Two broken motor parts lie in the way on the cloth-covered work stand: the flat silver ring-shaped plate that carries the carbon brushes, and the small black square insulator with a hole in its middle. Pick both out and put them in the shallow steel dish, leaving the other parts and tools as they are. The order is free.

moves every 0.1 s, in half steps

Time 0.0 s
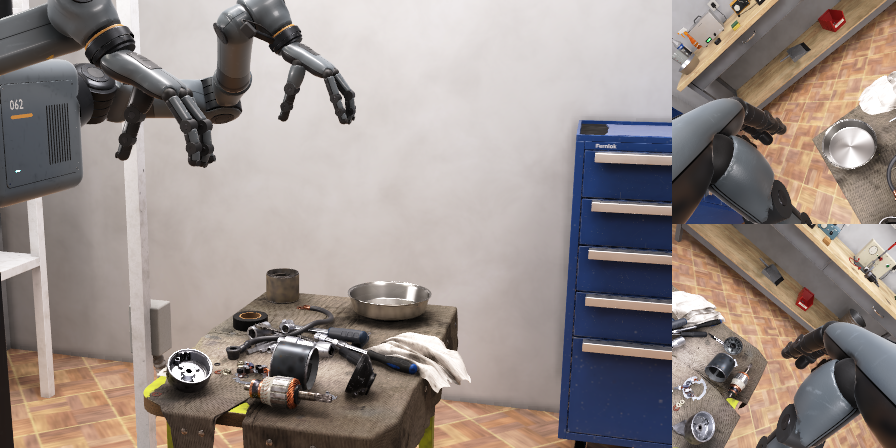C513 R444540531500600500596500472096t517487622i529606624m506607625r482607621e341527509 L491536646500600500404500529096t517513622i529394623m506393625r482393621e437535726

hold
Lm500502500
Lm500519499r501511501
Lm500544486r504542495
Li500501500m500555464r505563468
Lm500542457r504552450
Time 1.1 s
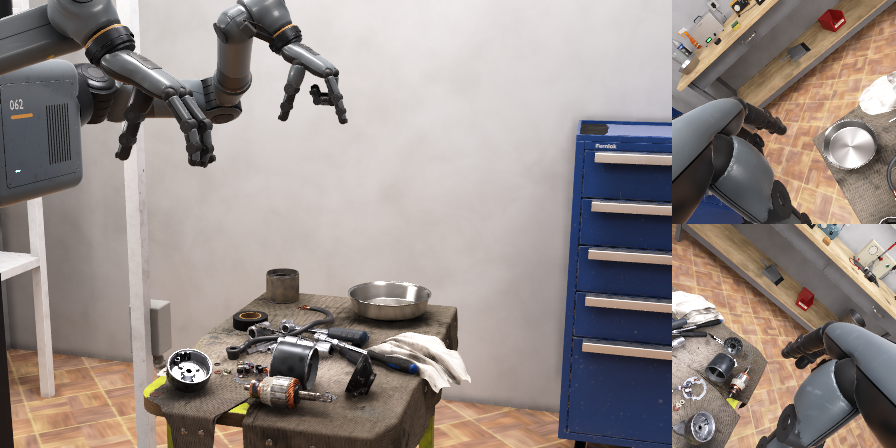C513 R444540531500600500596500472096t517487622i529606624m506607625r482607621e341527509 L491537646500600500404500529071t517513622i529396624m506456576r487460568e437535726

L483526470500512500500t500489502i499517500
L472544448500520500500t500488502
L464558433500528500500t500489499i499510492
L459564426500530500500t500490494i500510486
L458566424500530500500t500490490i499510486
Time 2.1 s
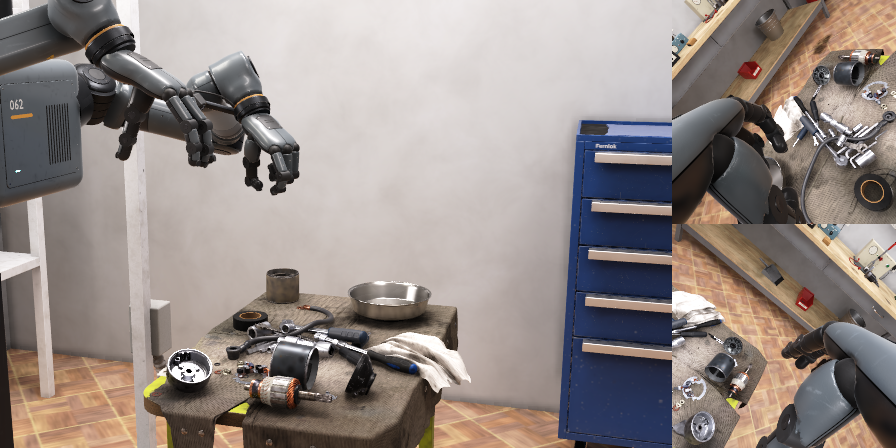C513 R444540531500600500596500472096t517487622i529606624m506607625r482607621e341527509 L471568609500600501431500572021t517480608i526428609m506456575r487460567e441551713

L458566424497530500500t500499500i500503500m500501500r500501500
L458566424498530501500t500498499i500501500r500500501
L458566424500530500500t501495499i500504499m500501500r500500499
L458566424500530500500t501487496i499512494m500500497r500500497
L456566423498530501500t500499500i500501500m500499500r500500499
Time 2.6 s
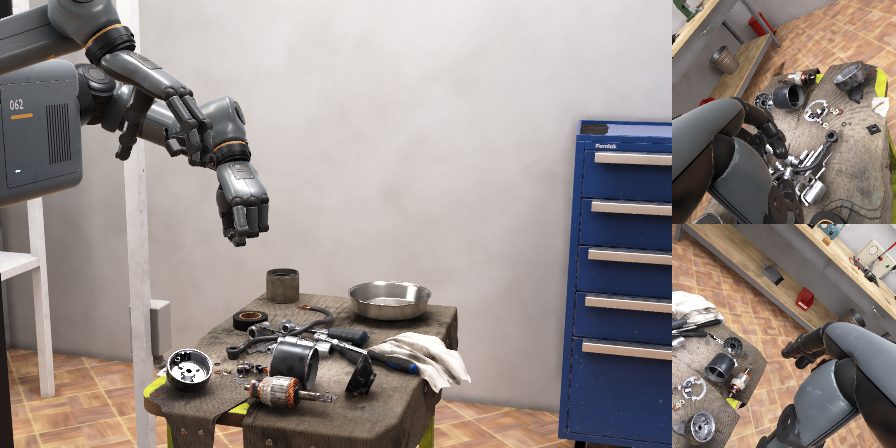C513 R444540531500600500596500472096t517487622i529606624m506607625r482607621e341527509 L461585590500600501452499588010t518473606i525437607m506457574r487460566e442559700

L458568424497530500500t499503501i500494502r500500501e498520450
L460570428499530498500m500500502
L462574434500530500500
L464578437498528501500
L468576446497524500500
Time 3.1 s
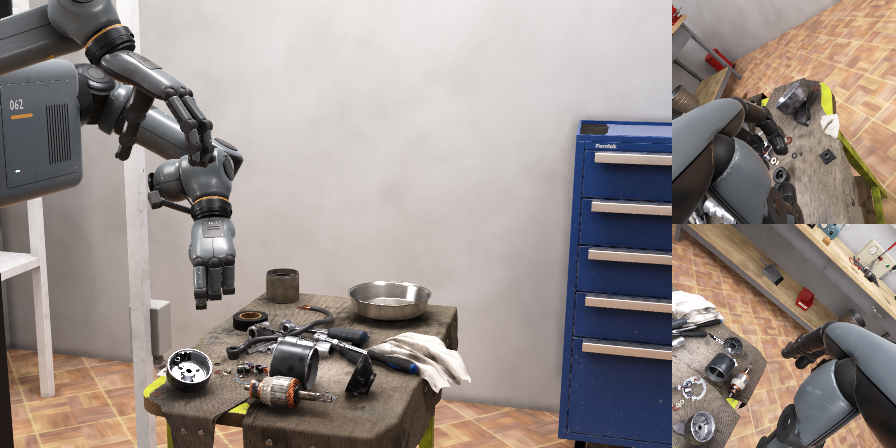C513 R444540531500600500596500472096t517487622i529606624m506607625r482607621e341527509 L449606570500600501480499598016t517476607i526431609m506456575r487460566e440565685

L476566456497520500500
L482552469498514501500
L489538481500510500500
L495522489
hold
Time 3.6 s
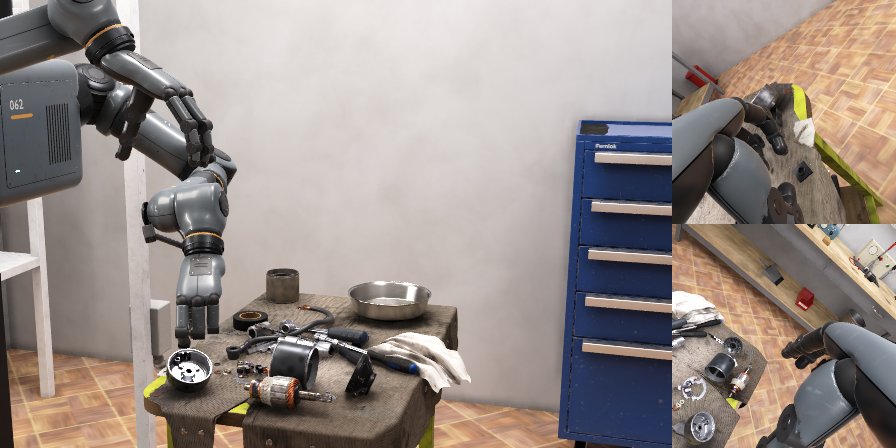C513 R444540531500600500596500472096t517487622i529606624m506607625r482607621e341527509 L445617563500600500490500600016t517476607i526431609m506456575r487460566e438568677

hold
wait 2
L500500500
L499504498
L498508497
L496510495
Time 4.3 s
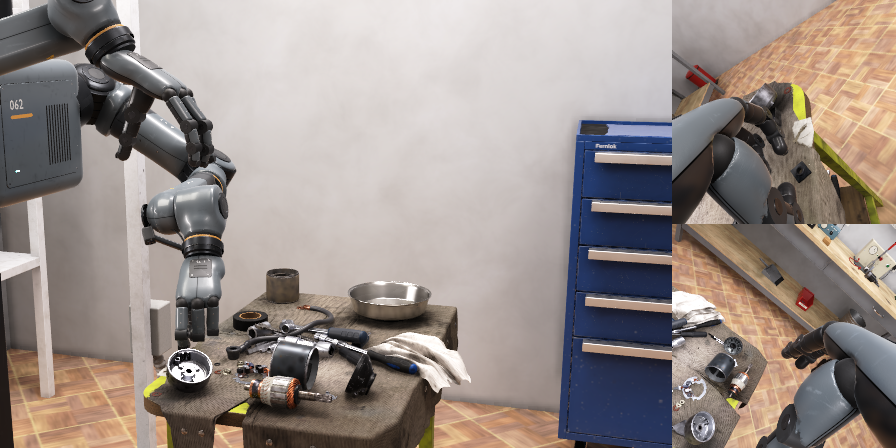C513 R444540531500600500596500472096t517487622i529606624m506607625r482607621e341527509 L445618563500600500490500600016t517476607i526431609m506456575r487460566e437569677

L496510495
L498510497498502501500
L498510497
L499510498500500500500
L499510498
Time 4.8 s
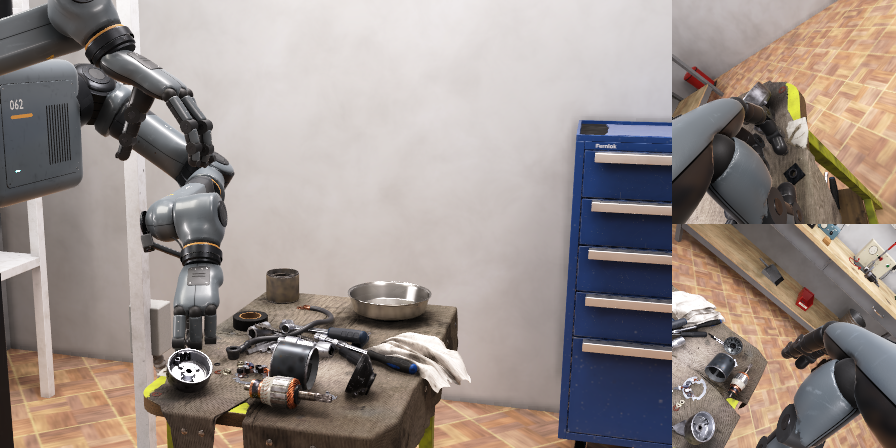C513 R444540531500600500596500472096t517487622i529606624m506607625r482607621e341527509 L445621562500600500491500600016t517476607i526431609m506456575r487460566e436570676

L499510498
L500510500
L498512501
L498512501
L500510500
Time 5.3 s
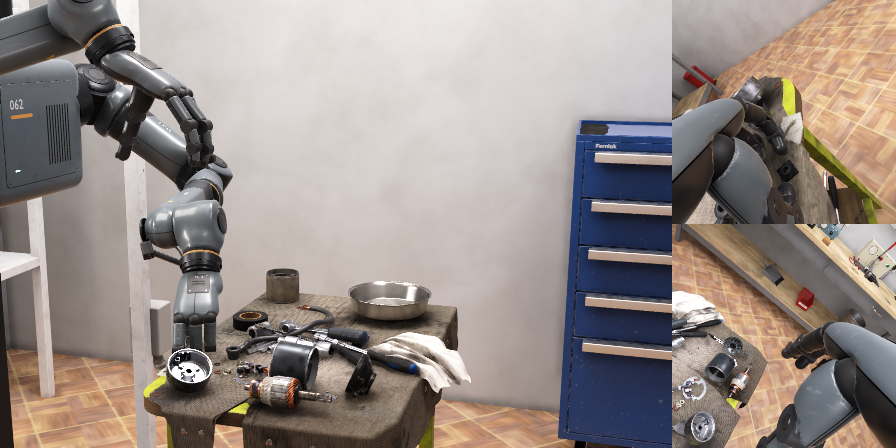C513 R444540531500600500596500472096t517487622i529606624m506607625r482607621e341527509 L444624562500600500491500600016t517476607i526432608m506456575r487460566e436571676

L500500500
Li500499501
Lt500501501
hold
hold
hold
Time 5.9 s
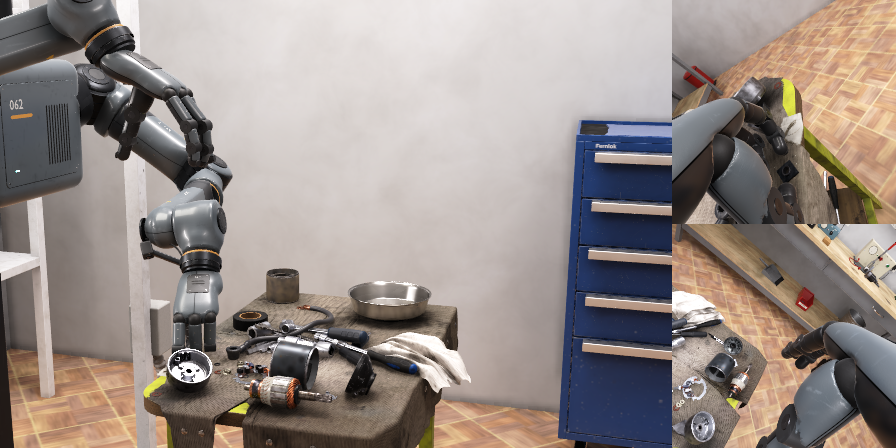C513 R444540531500600500596500472096t517487622i529606624m506607625r482607621e341527509 L444623561500600500491500600016t517476608i526431609m506456575r487460566e436571676

Lt500497500i500503500
Lt500495500i499505500
hold
Li499505500
L500502500t500498500i499505500
Li499505500
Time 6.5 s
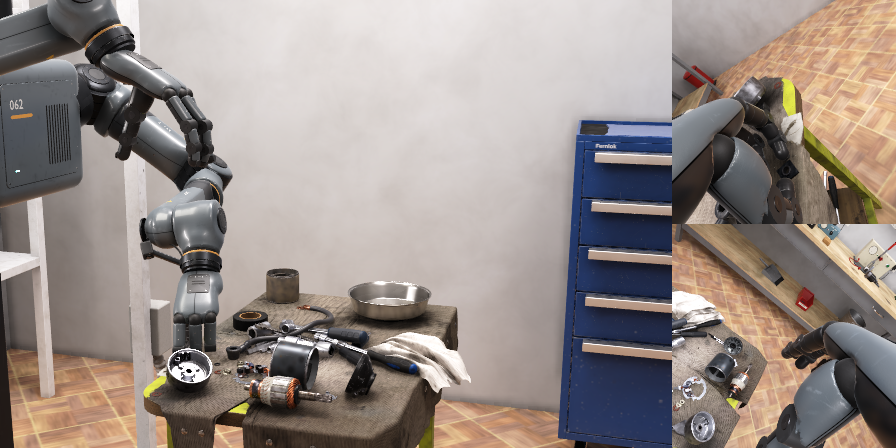C513 R444540531500600500596500472096t517487622i529606624m506607625r482607621e341527509 L445623561500600500491500600008t517471608i525438609m506456575r487460566e436571676

Lt500498500i500505500
Lt500497500i500505500
Lt500497500i500505500
Lt500501500i500501500
L501504502t501498499i500502498m500500498r500500499
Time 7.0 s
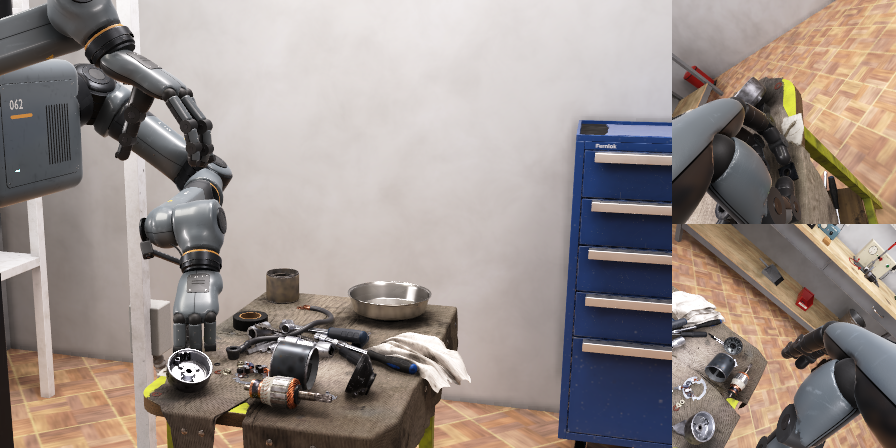C513 R444540531500600500596500472096t517487622i529606624m506607625r482607621e341527509 L445623561500600500491500600004t517470608i525443609m506456575r487460566e436571676

Lt501497498i500503497m500500497r500500497
L501502502t501496499i500504498m500500497
Lt500496499m500500497r500500497
Lm500500497r500500497
hold
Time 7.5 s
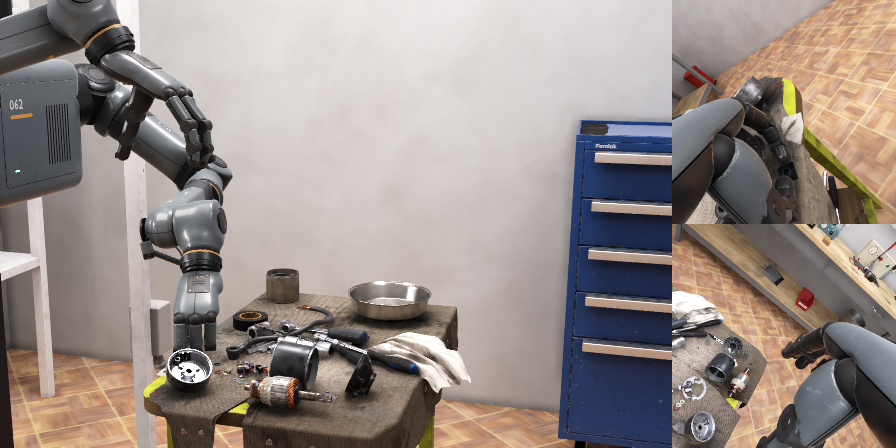C513 R444540531500600500596500472096t517487622i529606624m506607625r482607621e341527509 L445623561500600500491500600004t517470607i525443609m506456570r487460562e436571676

Lm500500497r500500497
L500500500
L500492500m500500497r500499498
L500480500
L500464500500498500500
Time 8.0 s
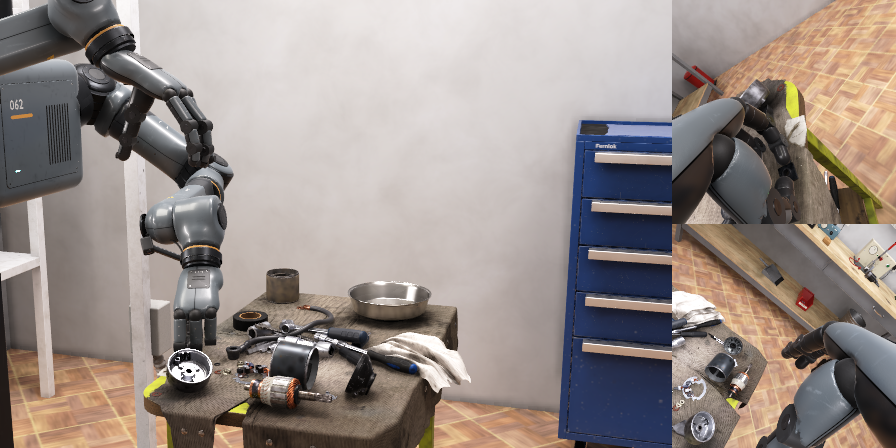C513 R444540531500600500596500472096t517487622i529606624m506607625r482607621e341527509 L445621562500600500490500600004t517470608i525443609m506456566r487459559e436570676

L501452502m500499498r500499499
L509438506500496500500
L522432514500492500500
L547440530500488500500
L568456547500484500500
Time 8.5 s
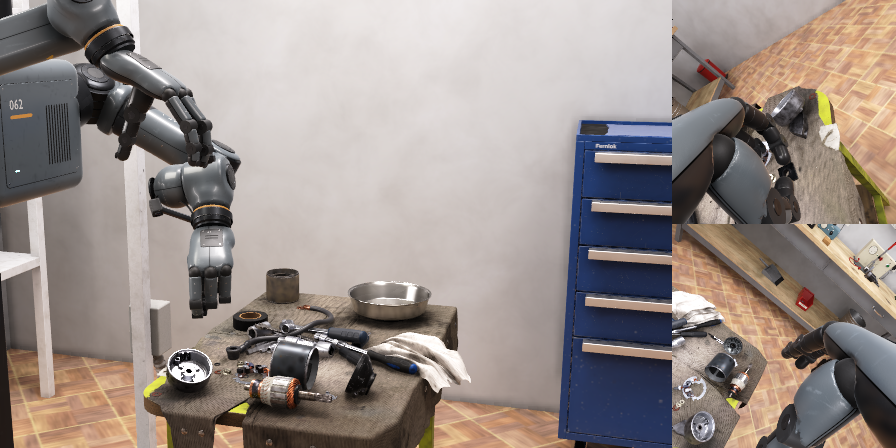C513 R444540531500600500596500472096t517487622i529606624m506607625r482607621e341527509 L452605566500600500483500599005t517470608i525443609m506455565r487458558e440565679

L582476559500484500500
L587492563500484500500
L589500561500484500500
L589502561500482500500
L589502561502482499500
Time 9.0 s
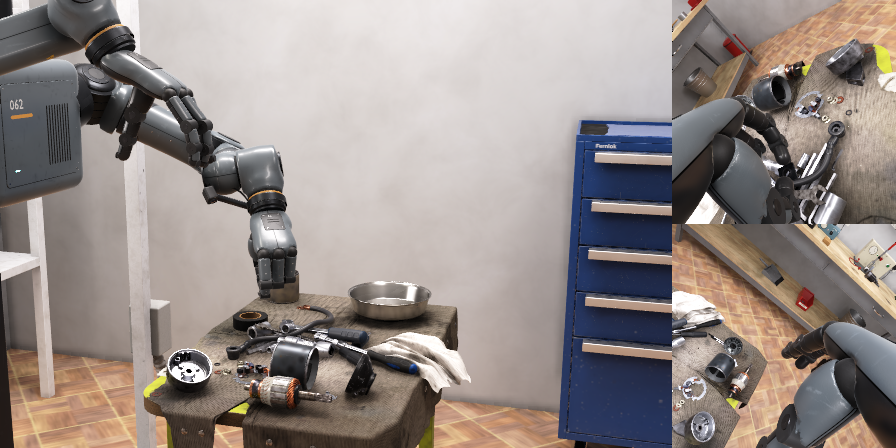C513 R444540531500600500596500472096t517487622i529606624m506607625r482607621e341527509 L475603583500600499467501595005t517470608i525443609m506455565r487458558e441563691

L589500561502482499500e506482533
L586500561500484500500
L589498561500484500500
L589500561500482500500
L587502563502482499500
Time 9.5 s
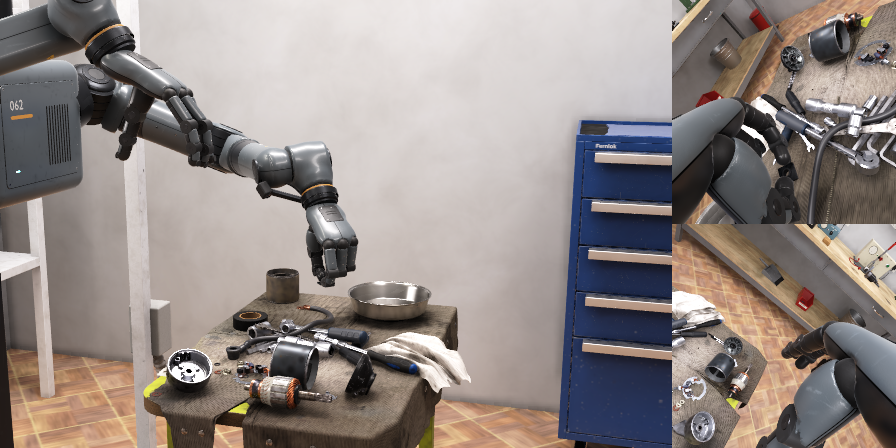C513 R444540531500600500596500472096t517487622i529606624m506607625r482607621e341527509 L497603598500600500454500589005t517470608i525443609m506455565r487458558e442559698

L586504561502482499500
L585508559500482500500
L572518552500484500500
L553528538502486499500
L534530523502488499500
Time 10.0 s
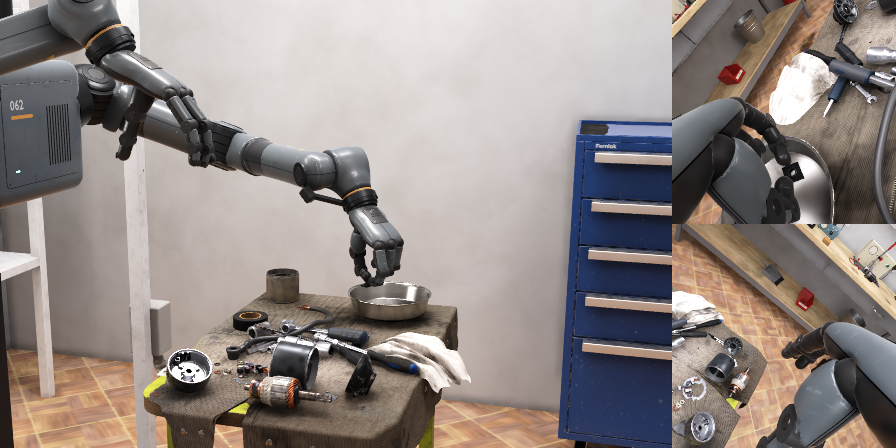C513 R444540531500600500596500472096t517487622i529606624m506607625r482607621e341527509 L517607612500600500441500581004t517470608i525443609m506455565r487458558e443557698

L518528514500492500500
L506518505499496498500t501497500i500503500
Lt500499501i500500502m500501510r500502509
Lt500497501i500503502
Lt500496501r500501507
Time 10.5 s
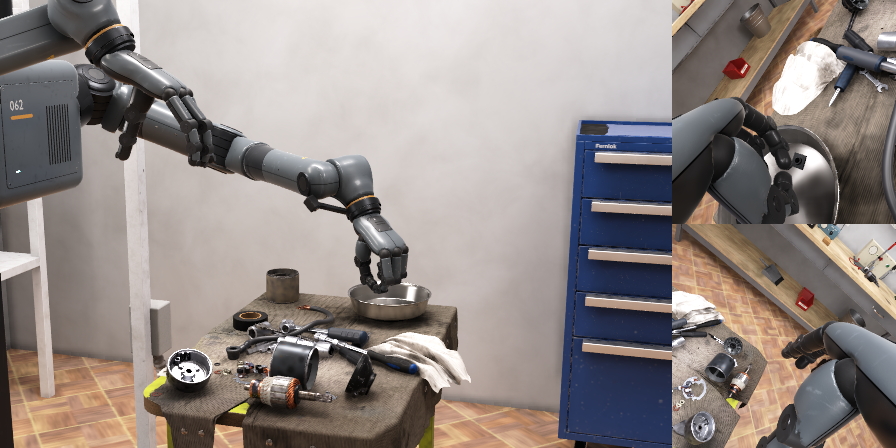C513 R444540531500600500596500472096t517487622i529606624m506607625r482607621e341527509 L520611613500600500438500579000t518465607i524448609m506457572r487460565e442559698

Lt499499500i500498500
L500492500500502500500t500506500i501489500
L499480498502504499500t500512501i502484500
L491466487500510497500t500513501i501485500
L480456472501516494500
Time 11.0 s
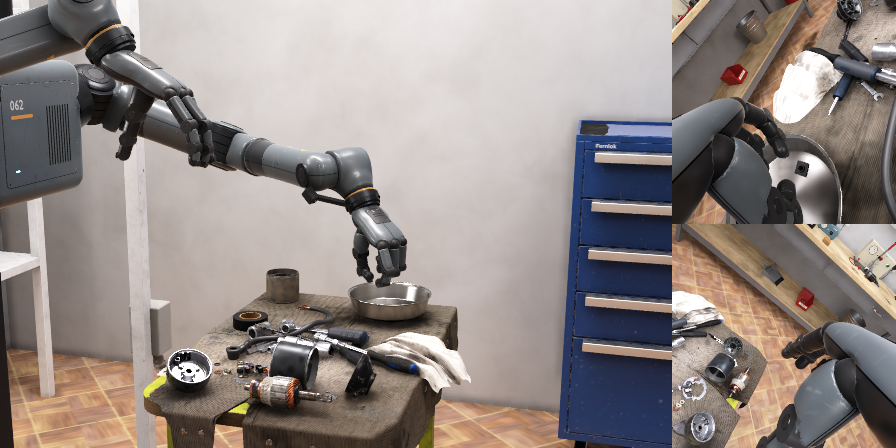C513 R444540531500600500596500472096t517487622i529606624m506607625r482607621e341527509 L519607612501600500441501581011t517473608i526434609m506456575r487460567e443557698

L465460449504524492500t500505500
L449472426504530492500t500502499i500498500
L439486413503534490500
L437496413502534489500
L435498411502532489500
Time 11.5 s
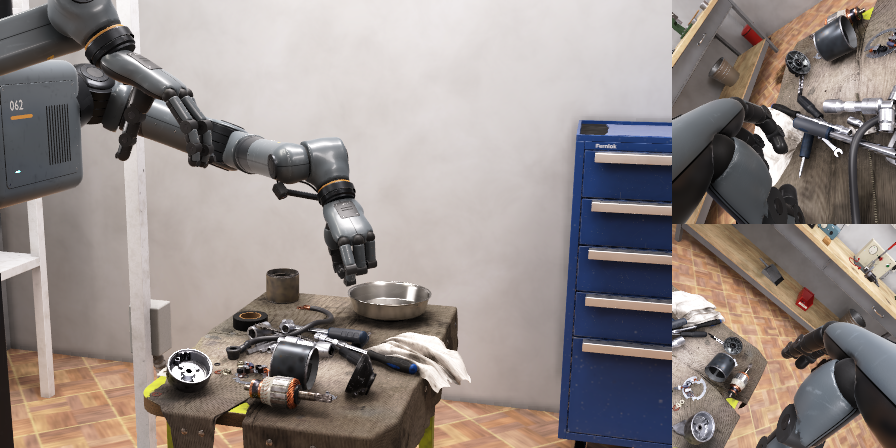C513 R444540531500600500596500472096t517487622i529606624m506607625r482607621e341527509 L504601591511599501468502595018t517478607i526430609m506456575r487460567e444556691

L435500411502532489500
L435500411499534488500e502496452
L435500411499534488500
L435500411499532488500
L435500411497532490500
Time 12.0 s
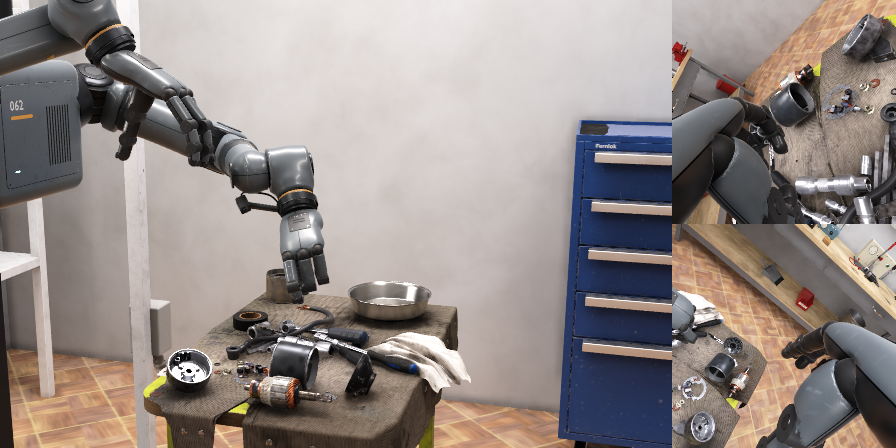C513 R444540531500600500596500472096t517487622i529606624m506607625r482607621e341527509 L489601569521598497496504600018t517478607i526430609m506456575r487460567e444556677

L436514415497532490500
L440532420497532490500
L451546436497528492500
L466552456496520495500
L480548475496512495500
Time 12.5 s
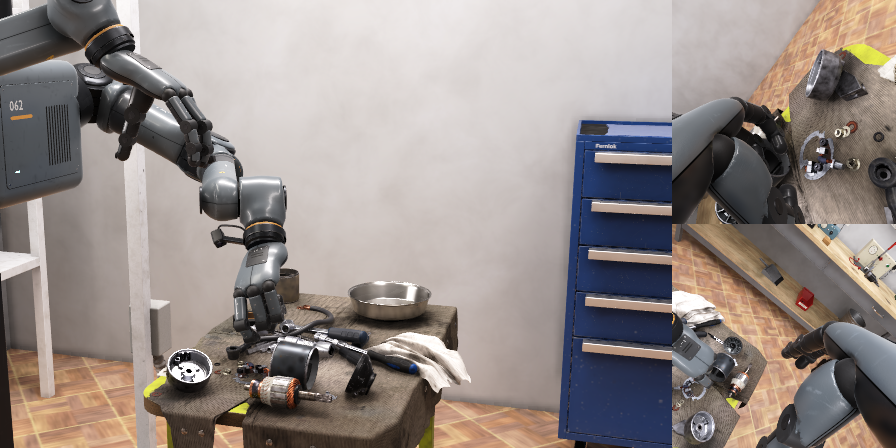C513 R444540531500600500596500472096t517487622i529606624m506607625r482607621e341527509 L474611549527596489523505597018t517478607i526430609m506456575r487460567e439558662

L487538485498508497500
L494522492
hold
hold
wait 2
L500504500500502500500
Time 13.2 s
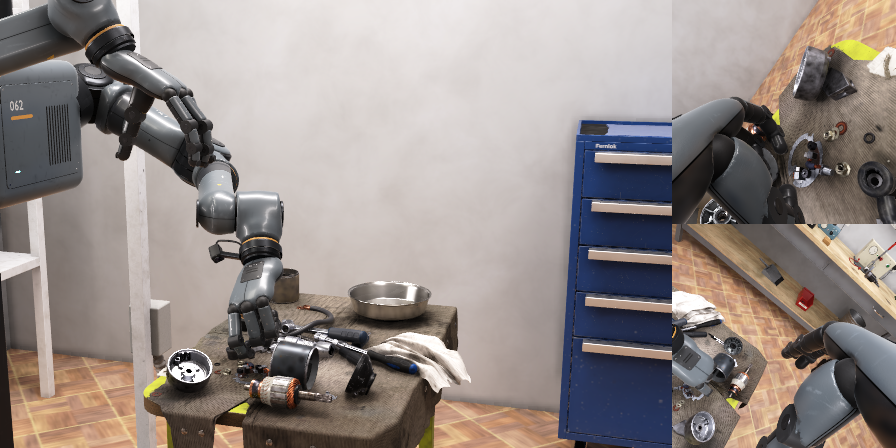C513 R444540531500600500596500472096t517487622i529606624m506607625r482607621e342527509 L473615548528595487526505596018t517478607i526430609m506456575r487460567e437560660

L502510499500504500500
L500516497500504500500
L503520498500504500500
L502522499
L500520500
